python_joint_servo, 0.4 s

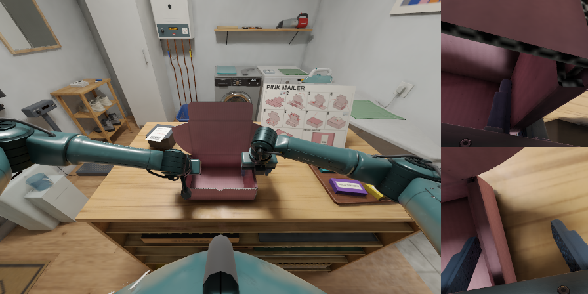R joints 70 35 -81 103 -122 89 -112, 491 -135 38, 27 -7 -96, -3 -100 7, 81. L joints 91 35 -114 113 -138 66 -84, 504 121 37, 59 -1 -81, 0 100 -1, 9. Torso joints 407. Base. Head 0 40. Camera 112 -1 485, 77 0 -64, 0 -100 0
right.servo_j([1.224, 0.602, -1.408, 1.797, -2.134, 1.558, -1.960])
right.gripper.move(0.081)
left.servo_j([1.591, 0.612, -1.994, 1.976, -2.407, 1.150, -1.469])
left.gripper.move(0.009)
torso.move(0.407)
base.move(0.000, 0.000, 0.000)
head.move(0.001, 0.698)

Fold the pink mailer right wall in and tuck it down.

right.servo_j([1.204, 0.692, -1.441, 1.896, -2.291, 1.499, -1.909])
right.gripper.move(0.080)
left.servo_j([1.566, 0.611, -2.006, 1.958, -2.416, 1.130, -1.462])
left.gripper.move(0.000)
torso.move(0.406)
